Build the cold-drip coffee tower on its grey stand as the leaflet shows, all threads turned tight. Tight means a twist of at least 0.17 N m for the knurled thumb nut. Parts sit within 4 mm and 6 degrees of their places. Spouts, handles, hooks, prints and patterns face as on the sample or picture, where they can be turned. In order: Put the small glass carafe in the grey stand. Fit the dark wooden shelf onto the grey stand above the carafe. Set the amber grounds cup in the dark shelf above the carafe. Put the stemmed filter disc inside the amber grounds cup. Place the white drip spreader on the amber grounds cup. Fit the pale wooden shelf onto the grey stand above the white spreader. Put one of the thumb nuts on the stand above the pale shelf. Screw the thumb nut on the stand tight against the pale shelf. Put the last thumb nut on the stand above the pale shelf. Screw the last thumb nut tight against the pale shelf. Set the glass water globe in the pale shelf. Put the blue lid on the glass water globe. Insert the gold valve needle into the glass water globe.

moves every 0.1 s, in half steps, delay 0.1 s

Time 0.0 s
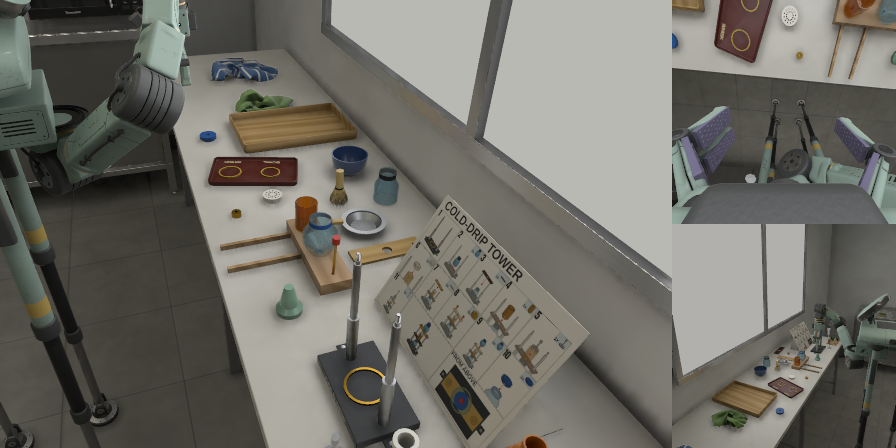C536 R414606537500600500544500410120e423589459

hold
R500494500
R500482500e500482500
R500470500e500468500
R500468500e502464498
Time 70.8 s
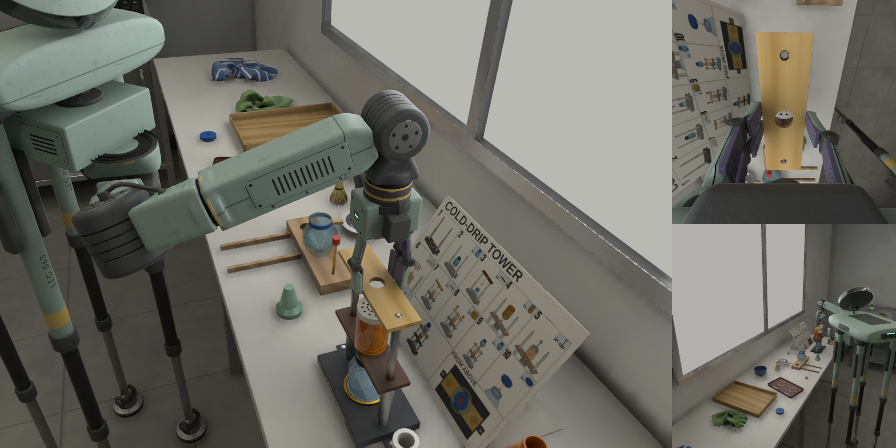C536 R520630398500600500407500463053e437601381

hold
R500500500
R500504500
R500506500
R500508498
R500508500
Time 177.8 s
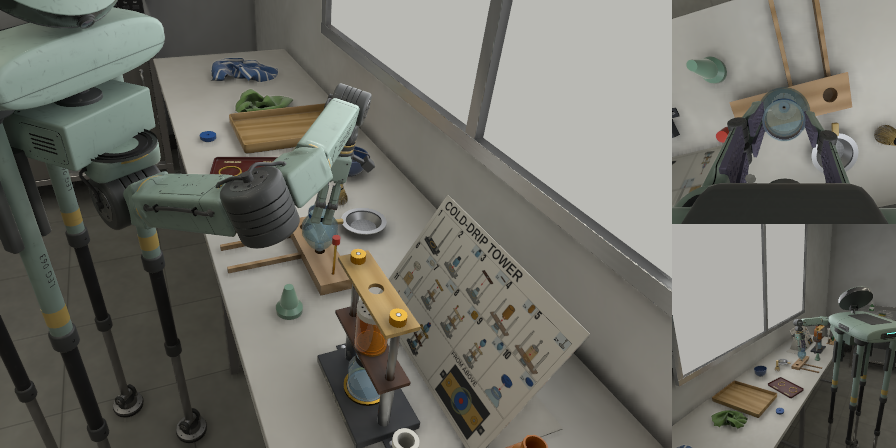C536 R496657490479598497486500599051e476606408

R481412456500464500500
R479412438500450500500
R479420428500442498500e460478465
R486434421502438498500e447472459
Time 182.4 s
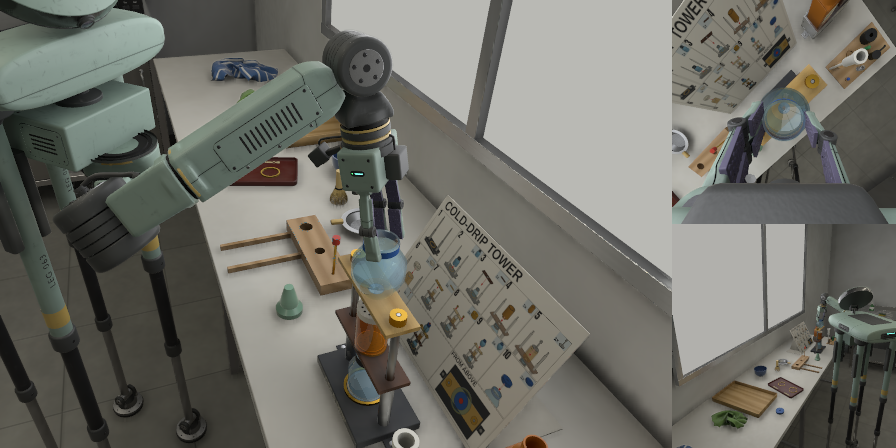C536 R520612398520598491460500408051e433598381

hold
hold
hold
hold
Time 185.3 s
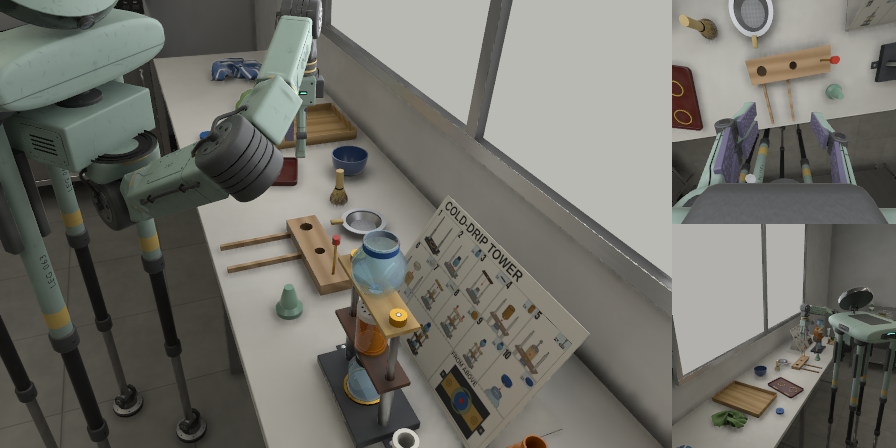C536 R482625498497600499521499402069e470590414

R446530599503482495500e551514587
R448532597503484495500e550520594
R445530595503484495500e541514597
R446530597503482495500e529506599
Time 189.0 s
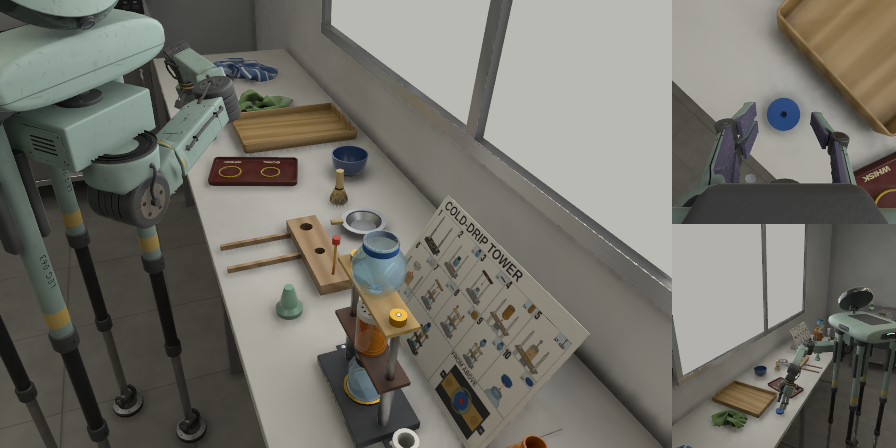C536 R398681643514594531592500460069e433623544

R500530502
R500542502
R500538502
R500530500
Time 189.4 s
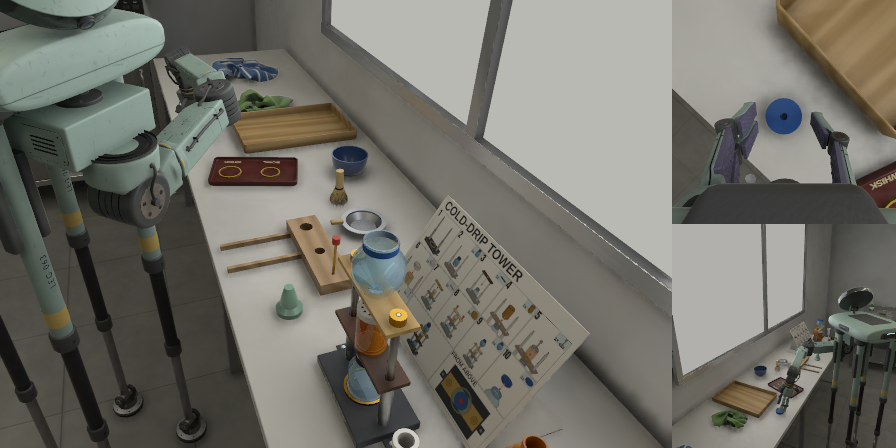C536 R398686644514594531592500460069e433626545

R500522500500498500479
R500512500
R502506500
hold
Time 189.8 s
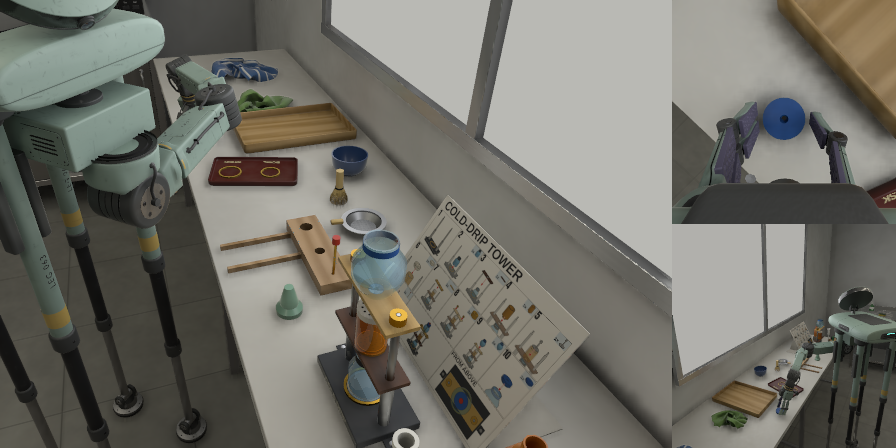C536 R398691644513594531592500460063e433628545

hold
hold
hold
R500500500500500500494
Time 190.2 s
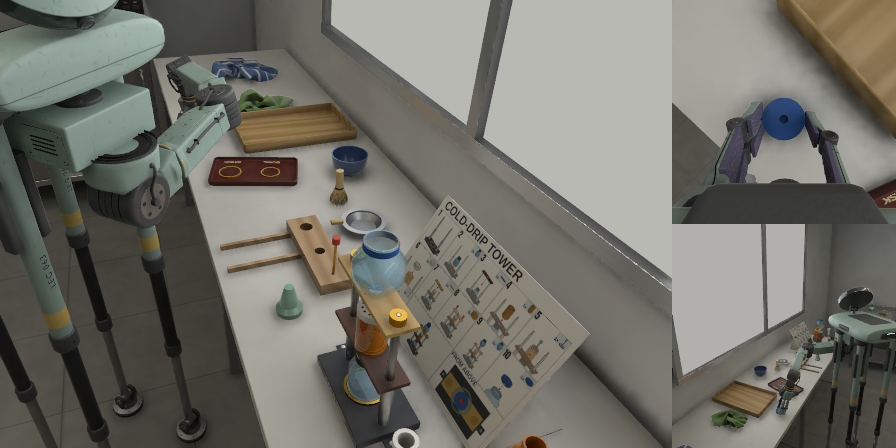C536 R399691644513594531592500461053e433628545

hold
hold
R502484498500502500500
R505464491
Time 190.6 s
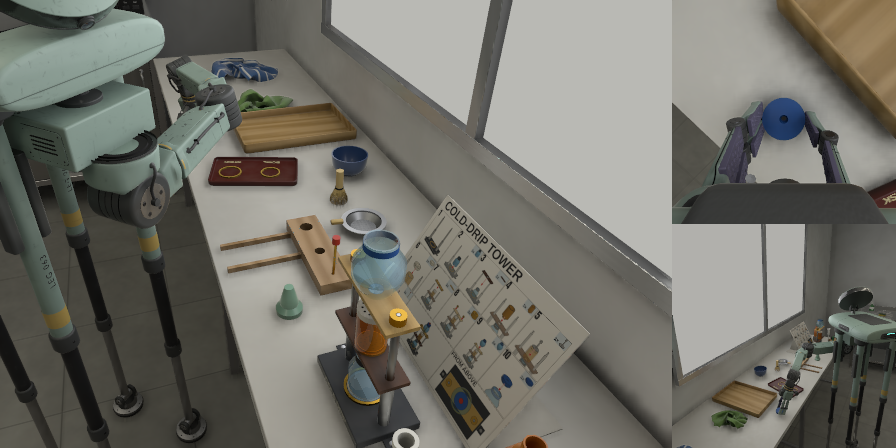C536 R399691644513594531592500460053e433628545

R516440473498506500500
R527428453496508503500
R541426433494512503500
R549434420494516503500
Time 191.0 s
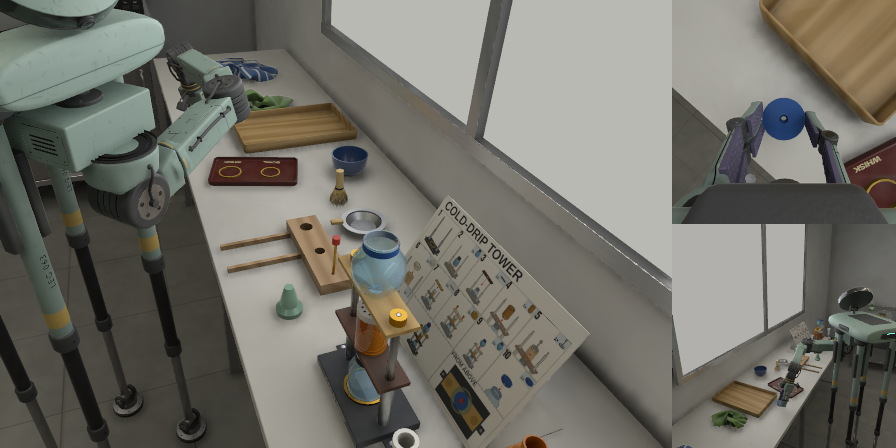C536 R403679637514594530590501456053e439622542

R552446413492518503500
R555452407490518503500
R557456405491518505500
R559460404491518505500
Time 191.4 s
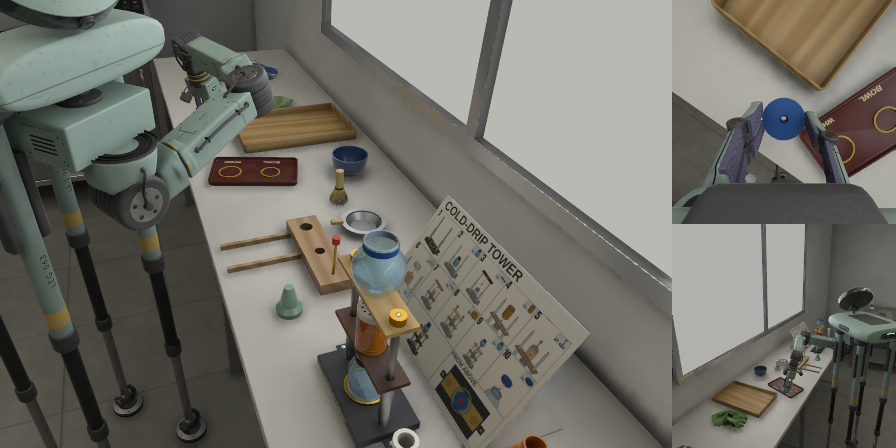C536 R413668619515596524584500446053e454612532

R558462402491520505500
R558462402493520505500
R557464405493518505500
R558464402493518505500
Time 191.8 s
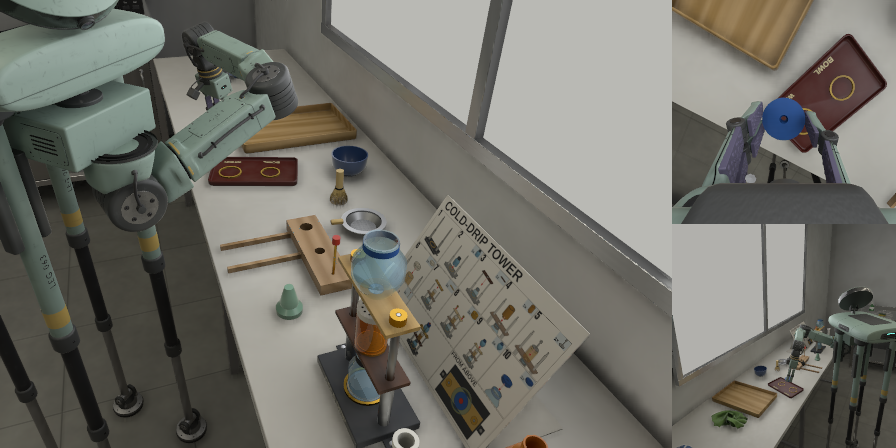C536 R427659596514597518575501434053e472604513

R558466402491518505500
R558466402491520505500
R558466402493520505500e544490413
R558466402493518505500
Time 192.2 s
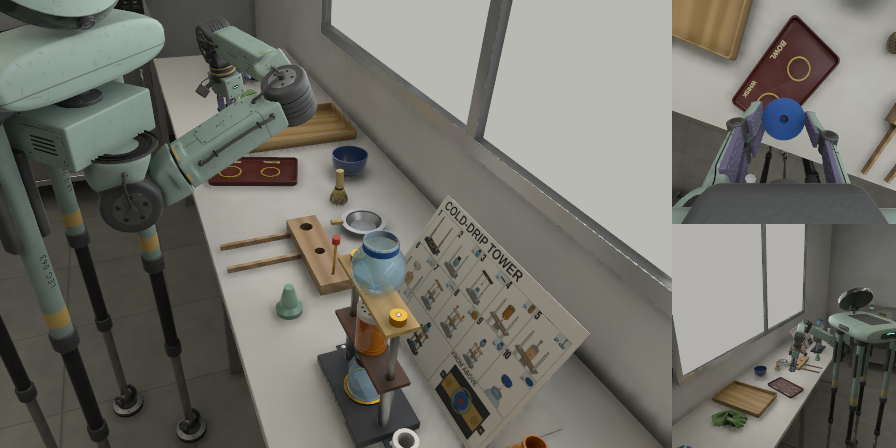C536 R437652579513598512567501426053e479601499

R556466403493518507500
R557466405493518507500
R558464402493520507500
R558466402495520507500
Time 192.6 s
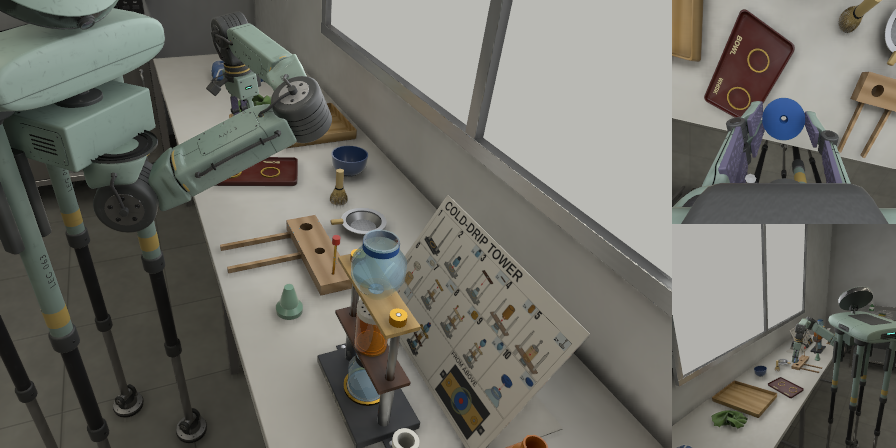C536 R449645559510599507557501418053e487600480

R558466400495520507500
R557466405495518507500
R557466405495518507500
R556466403495518507500
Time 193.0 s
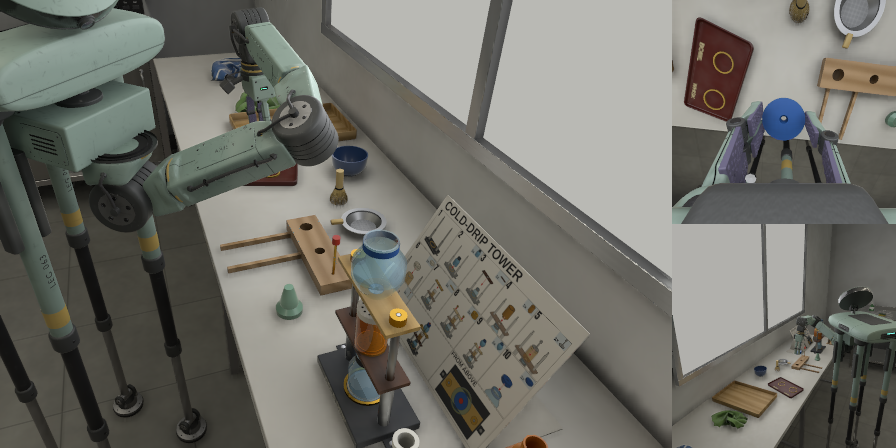C536 R461638539506600504545501411053e490600458

R556466403495518507500
R558464402495520507500
R556466403497520507500e465486400
R554466403497518505500e457480401
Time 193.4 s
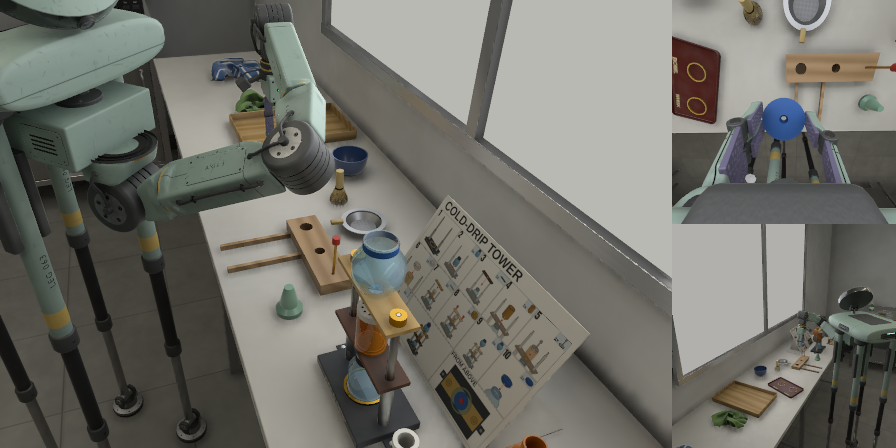C536 R474630516500600501531501405053e486601432

R554466401496518503500e458490411
R552466401498518502500e447482413
R552466401498518502500e443484417
R548464400500518498500e444490425
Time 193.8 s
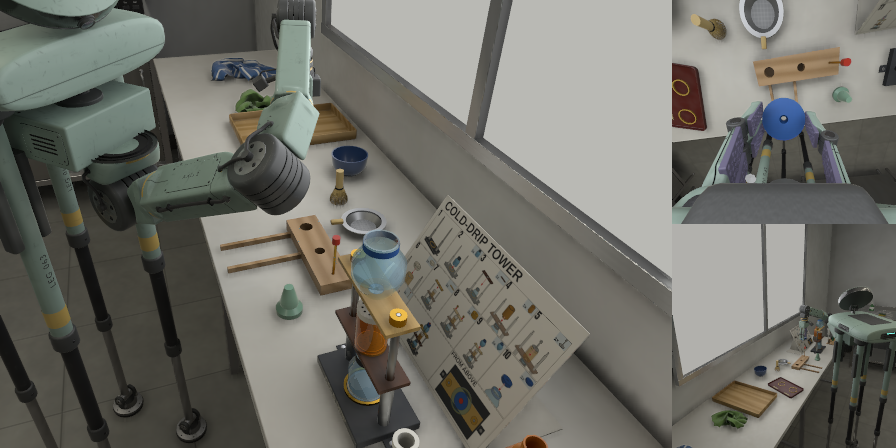C536 R485623495498600500518500402053e475598413

R546466400499518496500e435484429
R545468398499520494500e434484435
R542466399499520492500e439492442
R541466395501518490500e427484444
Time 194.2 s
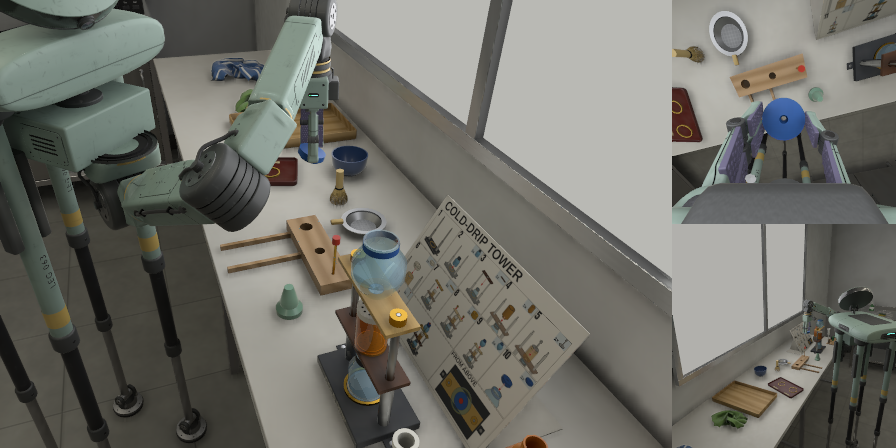C536 R493617477501600501506500400053e465596403

R539468395498518488500e428484450
R537468393498518486500e435492457
R537470395498518486500e430484464
R538468391498520484500e429484468
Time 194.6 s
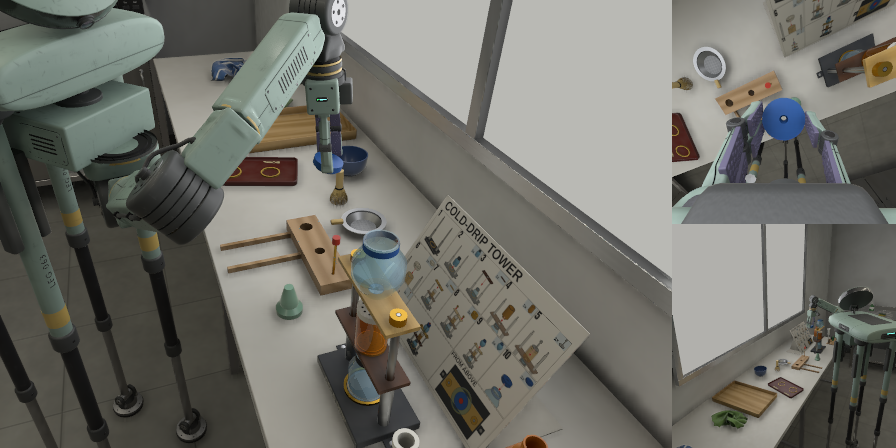C536 R501610455510600500494500400053e451594392

R536468391498520484500e444494474
R535474396496518484500
R537478393496518484500
R536480389496520484500
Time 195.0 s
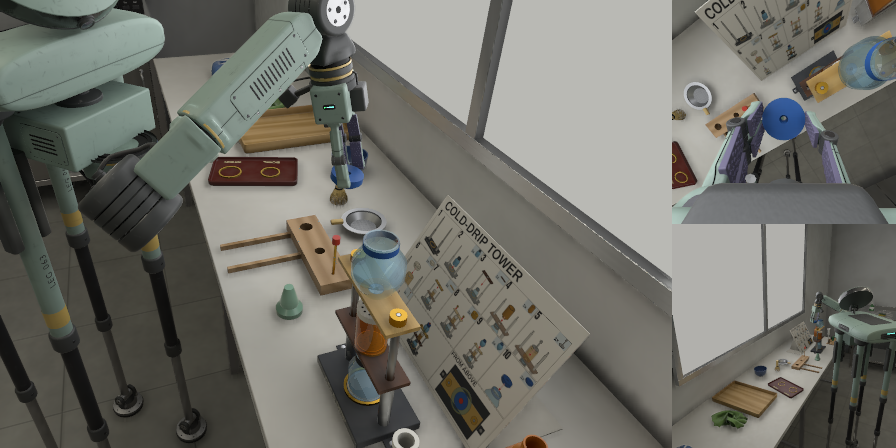C536 R508604433520598496480500402053e439593386

R534488390496520486500
R533496394494518487500
R531504406494516489500
R525510423497514490500
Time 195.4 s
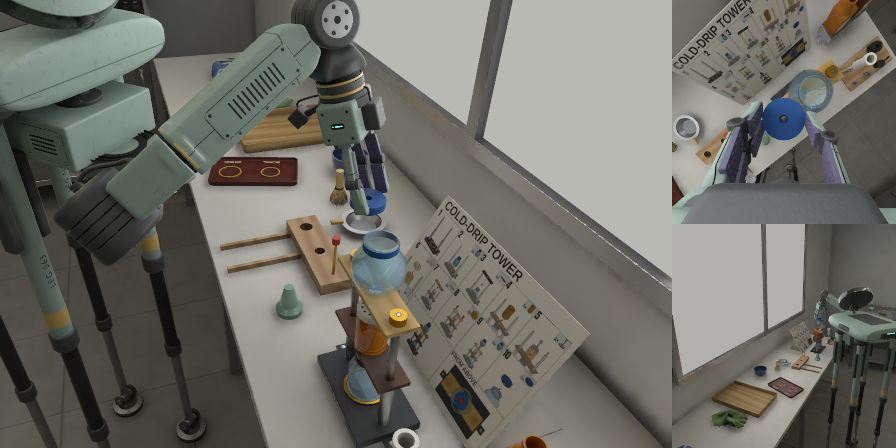C536 R515602410528595490467500406053e433596382

R518512447497510494500
R513510464497506496500
R509508478498504498500
R506506487
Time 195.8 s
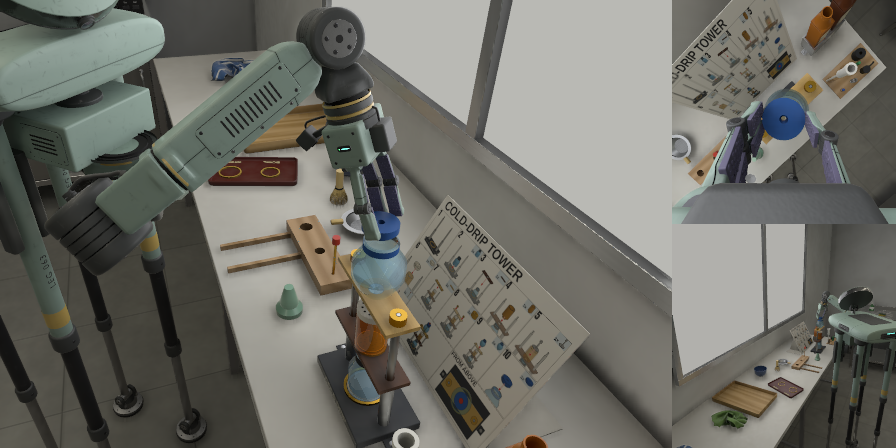C536 R519604399531594487460500408053e431598380

hold
hold
hold
R500502500
R500504500500500498500
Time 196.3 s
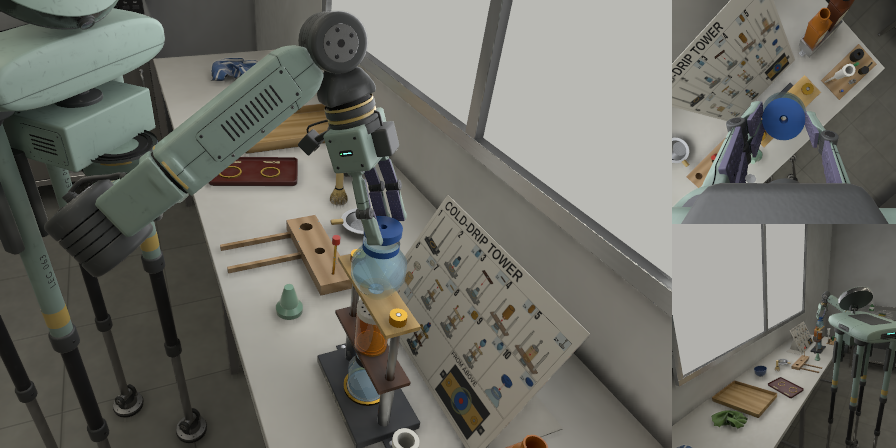C536 R519605398531594486460500408053e431599380

R498506500
R498508500
R500510500
R500512500
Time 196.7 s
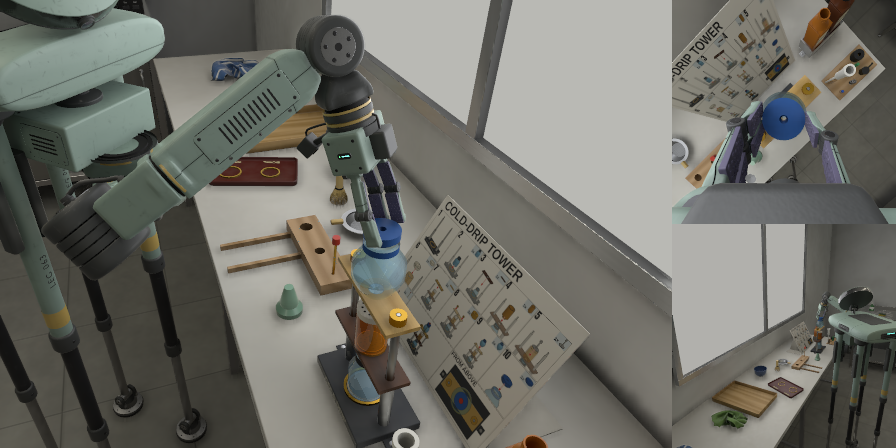C536 R519606398532594486460500408053e430600379

R500510500
R500506500
hold
hold
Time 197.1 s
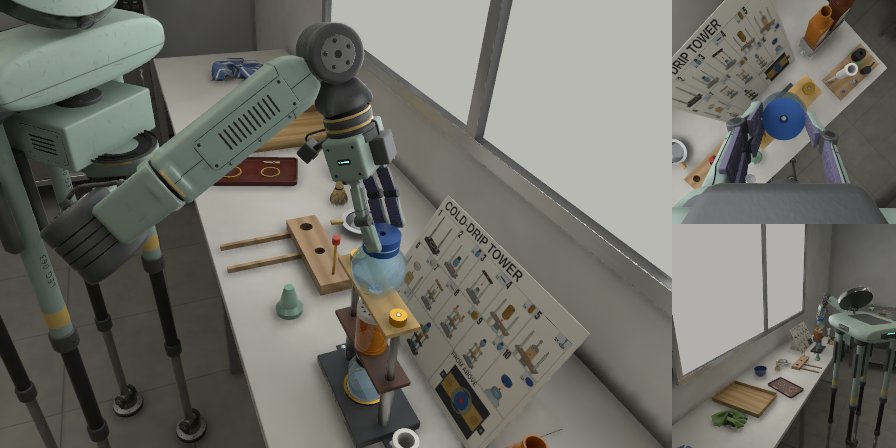C536 R519608398532594486460500408053e430600379

R500502500500500500513
hold
hold
hold
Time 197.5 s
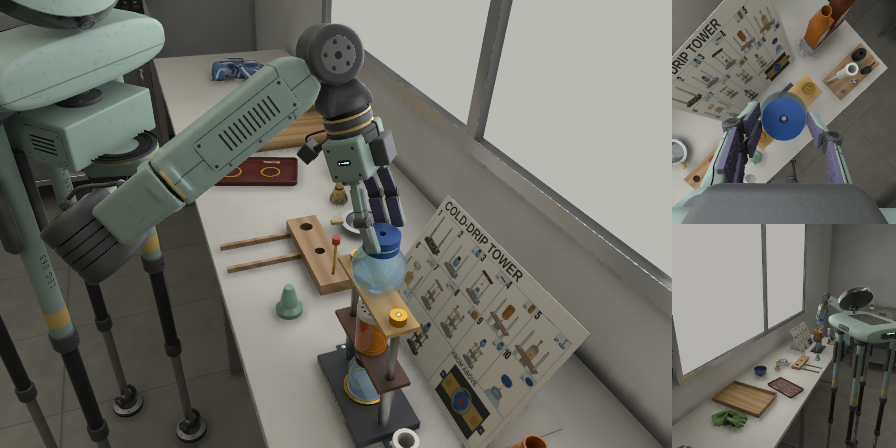C536 R519608398532594486460500408063e430601379

R500494500
R500478500
R499462508500502500500
R497452523500506500500
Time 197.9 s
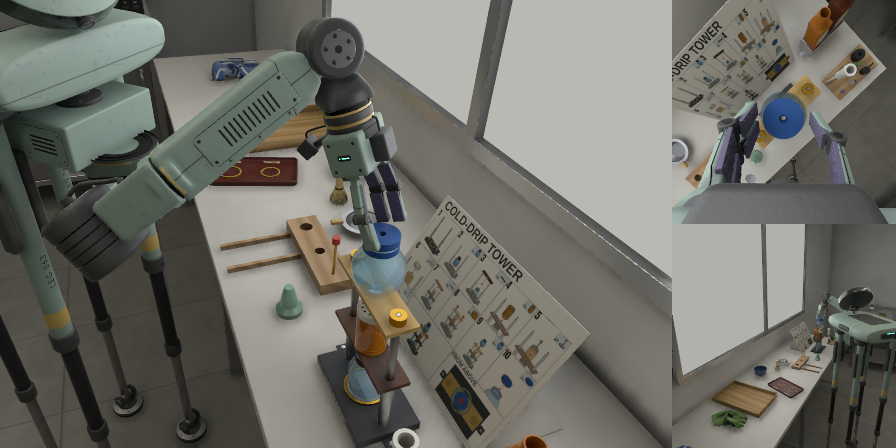C536 R519604398532594486460500408066e430598380

R495460545500512498467
R491490572497518496500
R489522591497522494500
R490548595497522494500
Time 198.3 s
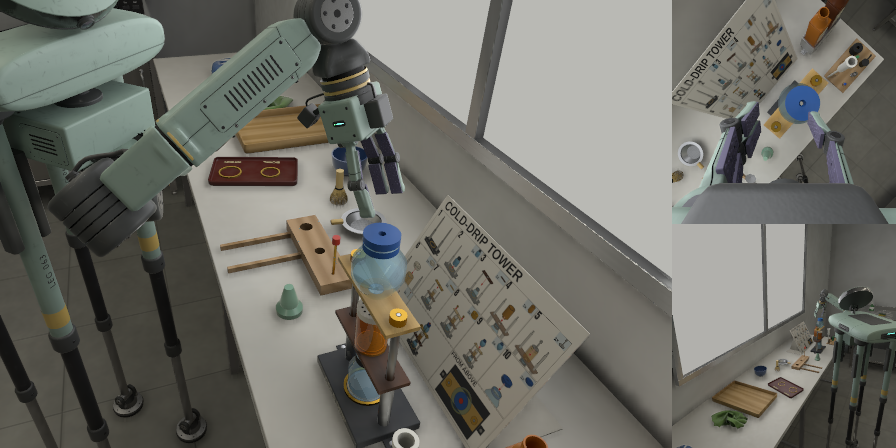C536 R518600409532593482451500413059e432593383

R492562594497522496500
R491568590497522496500
R491572590497520494500
R490574584497518494500
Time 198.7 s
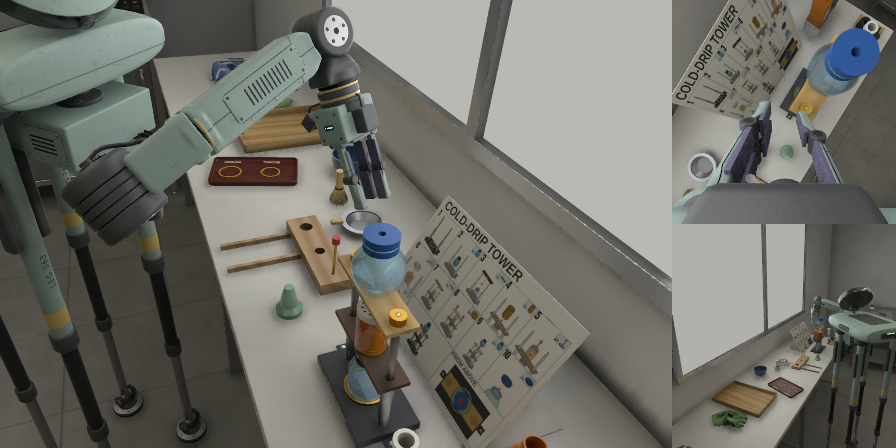C536 R516613429532591474438500422033e435591386

R488576585495518495500
R486578583495518493500e553496529
R482576582495516493500e569514528
R480576580493514493500e570510538
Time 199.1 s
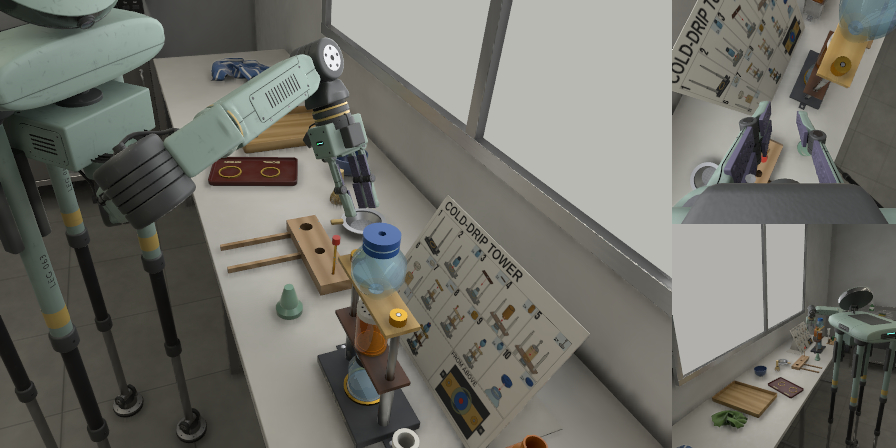C536 R513629446533588466428500430033e443588391

R476574580493514491500e572506550
R473568577491512491500e579514553
R474562571493510493500e575512558
R478552556493508495500e557502554
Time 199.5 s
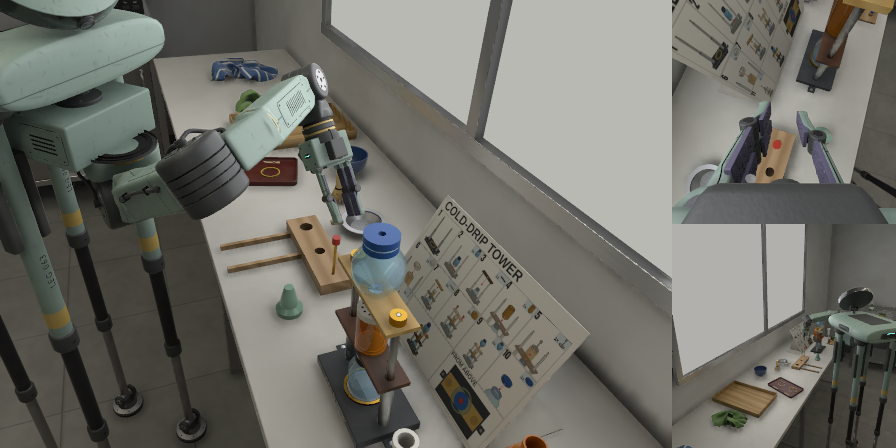C536 R508644462534583457422500437033e459590401

R484538541495506495500
R490522526
R494512515500502500500
hold
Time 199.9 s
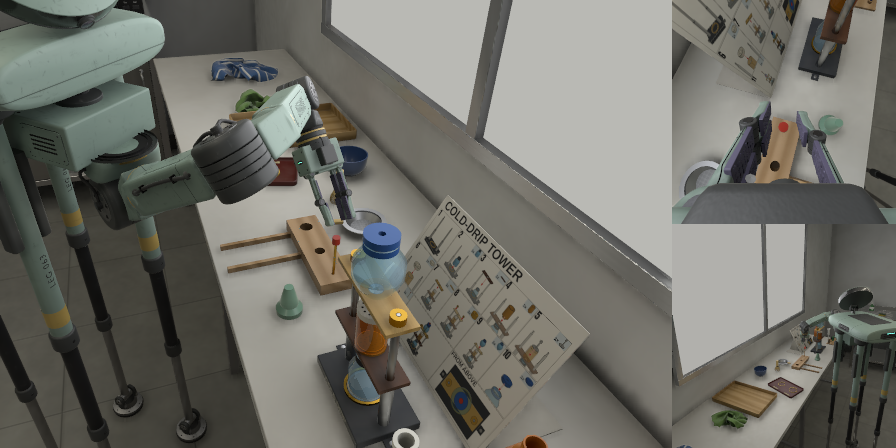C536 R505651470535581453420500440033e468590410

R500500502500500500500
hold
hold
R500518500
R500536500
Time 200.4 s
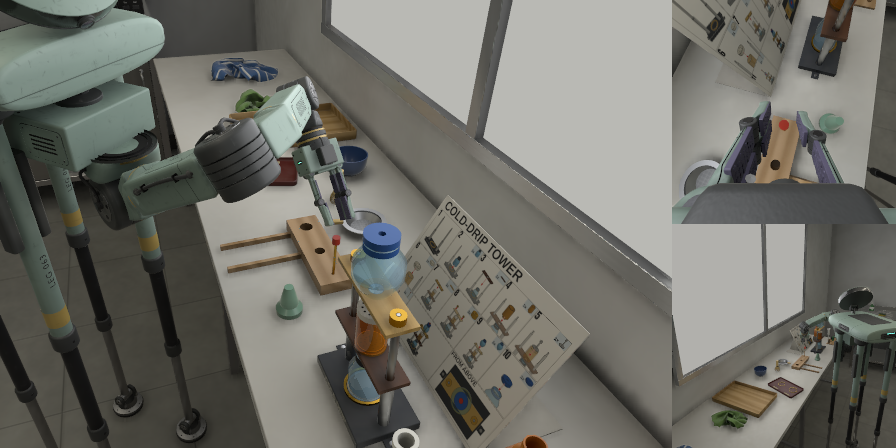C536 R505651471535581453420500441033e469591411

R502546500
R500544500
R500536498
R500524500500500500477
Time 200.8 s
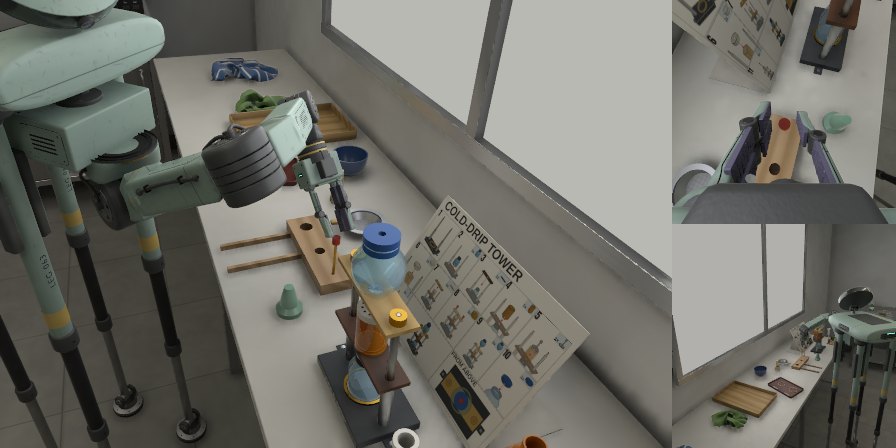C536 R505660471535581453420500441033e471593412

R500512500
R500506500
hold
hold
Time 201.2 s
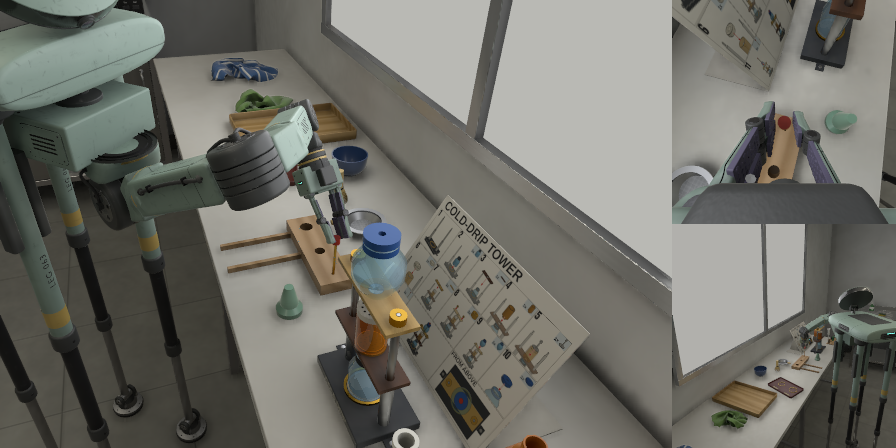C536 R505663471535581453420500441018e472594412

hold
R500486500
R500470500500500500493
R500456498
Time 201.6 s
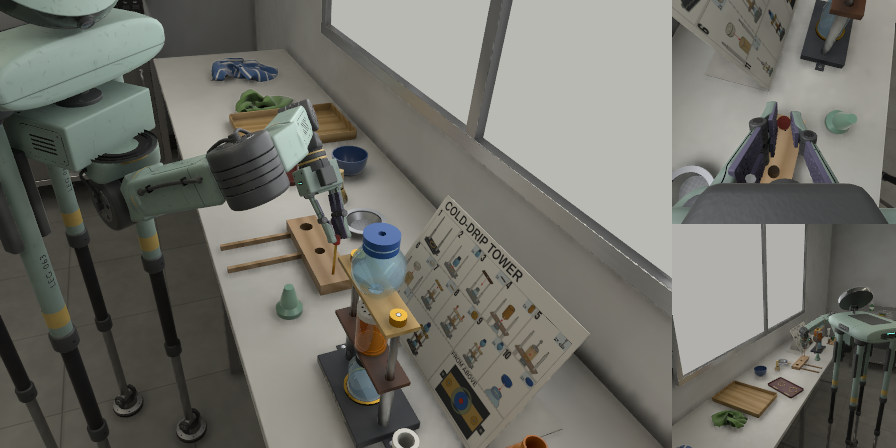C536 R505662471535581453420500441016e472594412

R503446495500498500500
R512432484502494502500
R520418471507490503500
R528414455509486505500
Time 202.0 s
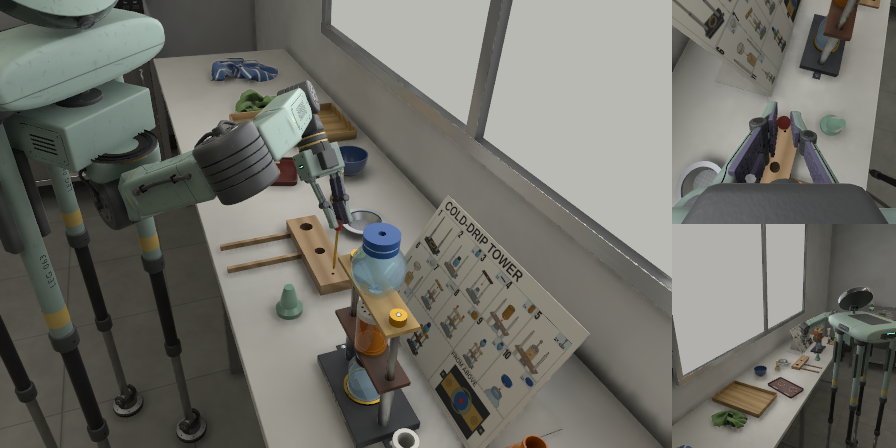C536 R506651469535581454421500439016e467590409

R536412444509482507500e451514441
R537414438509480509500
R531416437507480507500
R525412436505478505500
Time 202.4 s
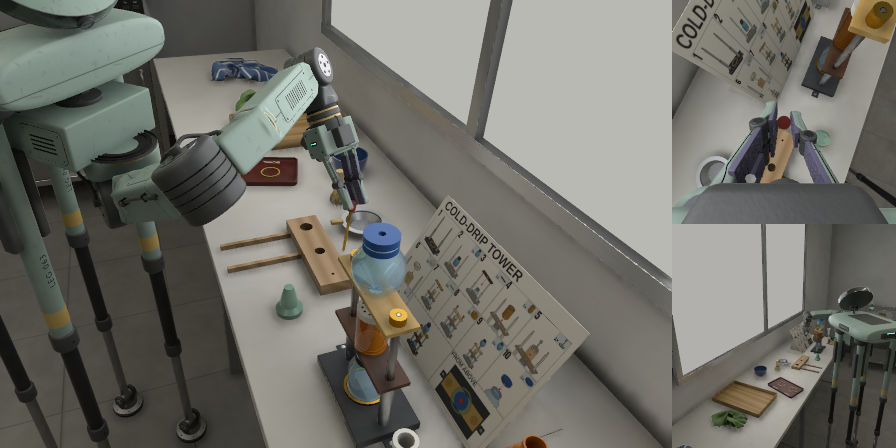C536 R512633459536586465429501430016e457592397

R521412434503478504500
R518410433500478502500
R516410433500478500500
R513412435500478498500
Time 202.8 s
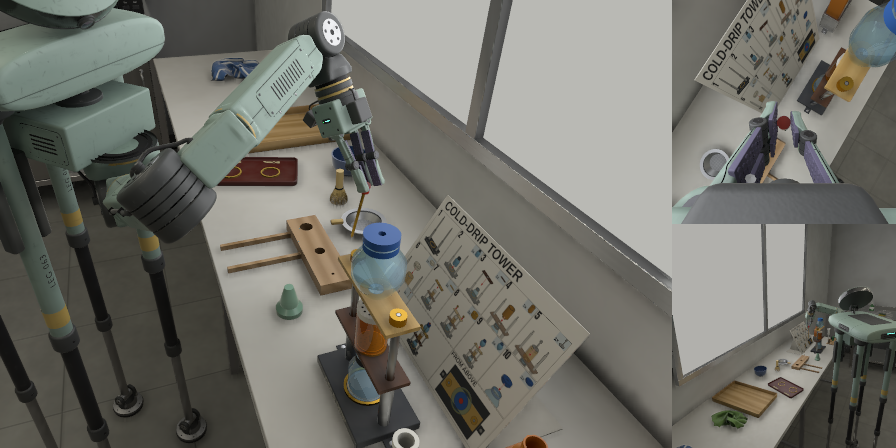C536 R517614445538589473441501420016e448593391

R510410434499476496500
R508410432497476496500
R504414433497478496500
R501414427497476494500e459478494
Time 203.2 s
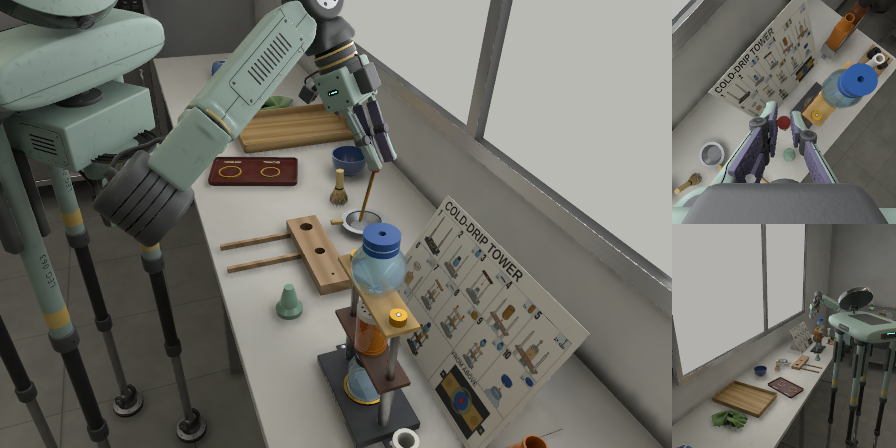C536 R519596431543588481455502411016e442592388

R499418425497476490500e455478495
R496422418496476488500
R496438418496478488500
R500464421496480488500
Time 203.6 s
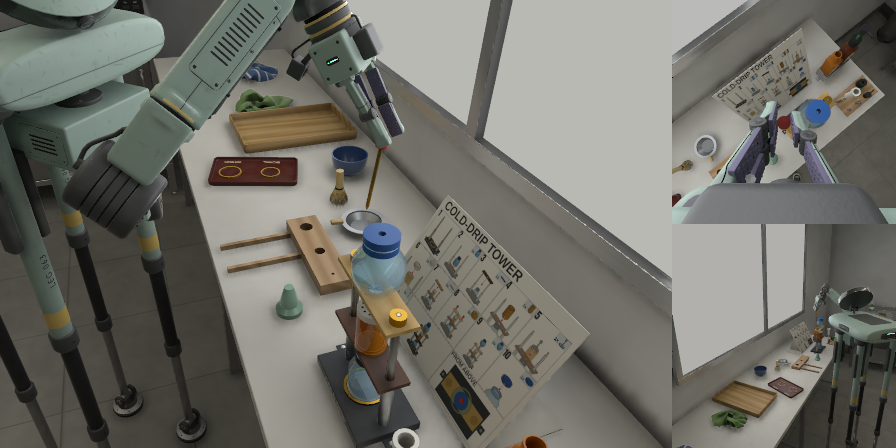C536 R519578416551585487471503404016e434589387

R502486429496484488500
R502500445497490490500
R503504463499494492500
R503504479
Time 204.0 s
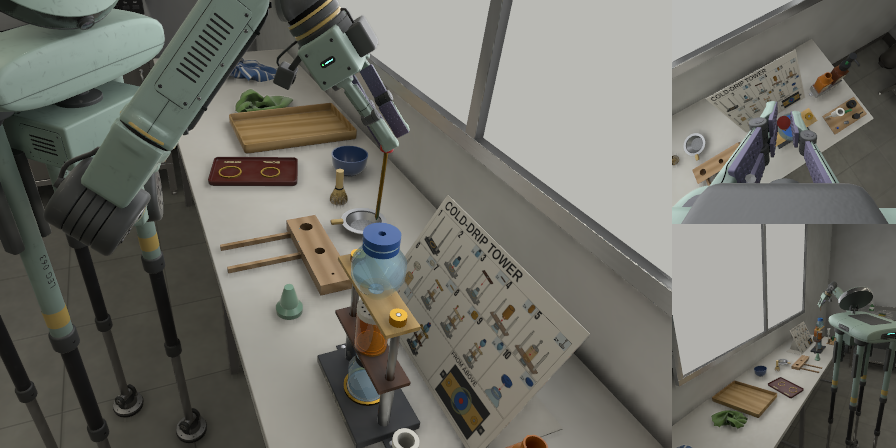C536 R518573401558581492483503401016e430593383

R502504488499498496500
hold
R500502498
hold
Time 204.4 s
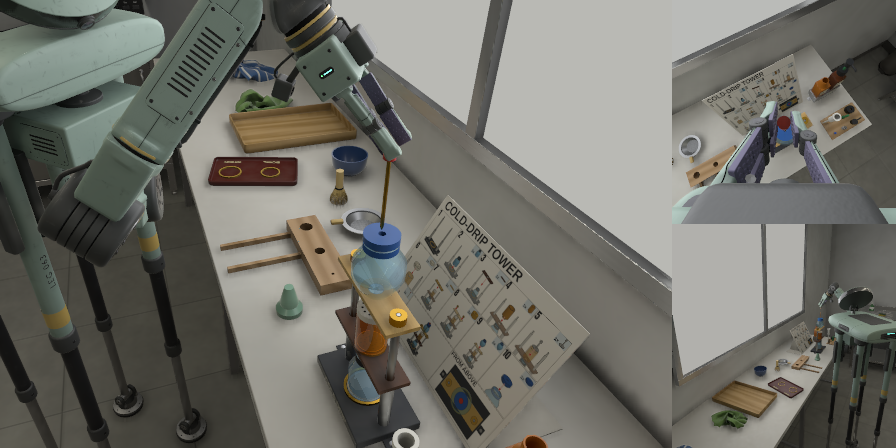C536 R519574398561579493485503401016e429596381

hold
R500508500
R500518502
R500528500
R500532500
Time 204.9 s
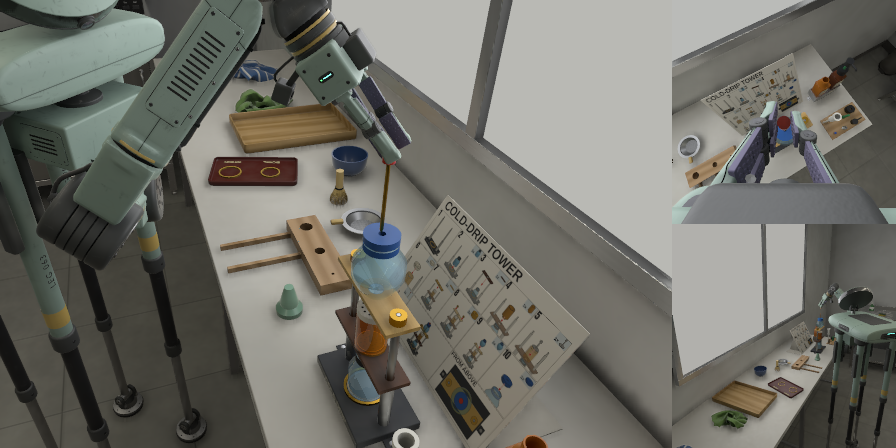C536 R519576398561579493485502401016e428597380

R500538500
R500542500
R500544500e484524486
R500544500e472514488
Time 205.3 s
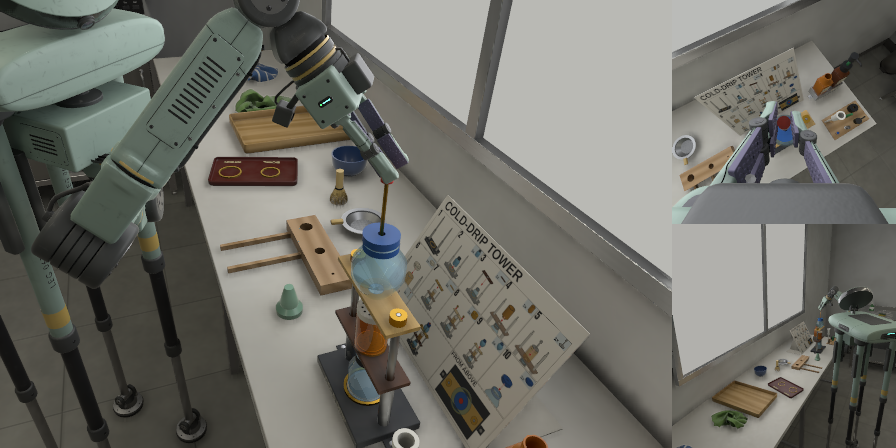C536 R519583398561579493485502401016e427602377

R500544500e474516488
R500542500
R500540500
R500536498
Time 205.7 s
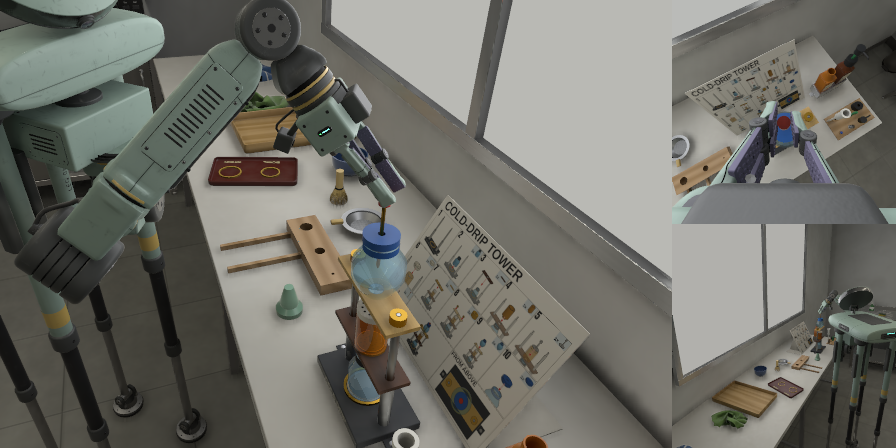C536 R519593398561579493485503401016e422606375

R500530500
R500522500
R500512500
hold
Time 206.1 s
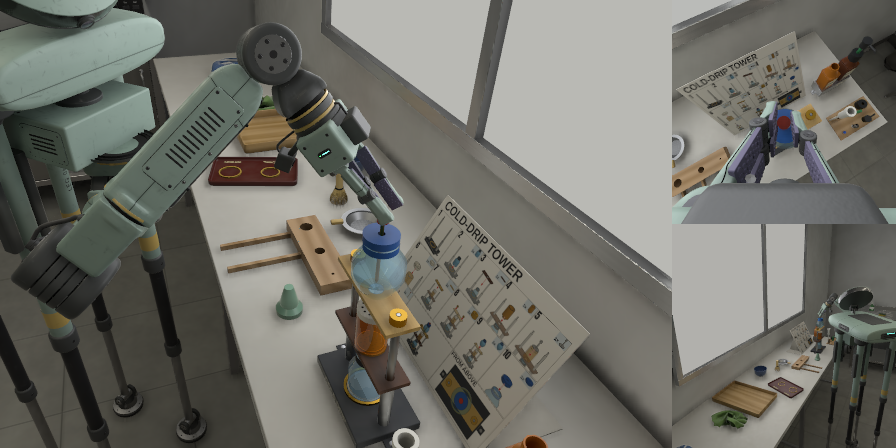C536 R519599398561579493485503401016e421611373

hold
R500500500
R500504500
R500508500
R500512500
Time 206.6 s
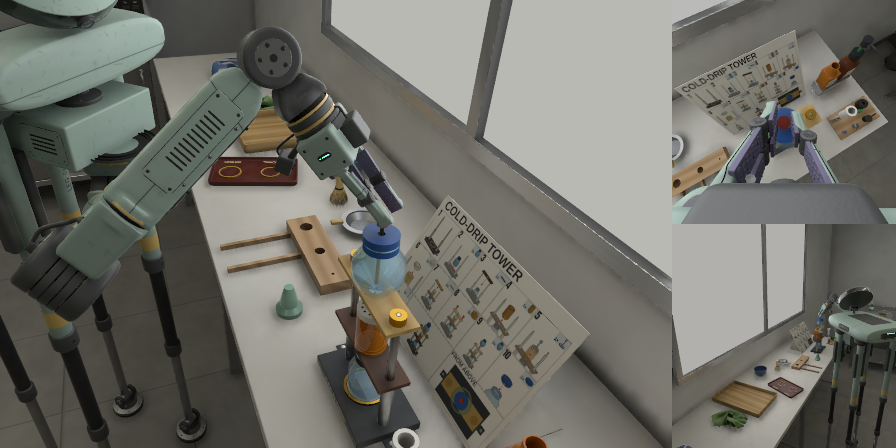C536 R519600398561579493485503401016e420611373

R498512500
R498510500
R500508500
R500506500
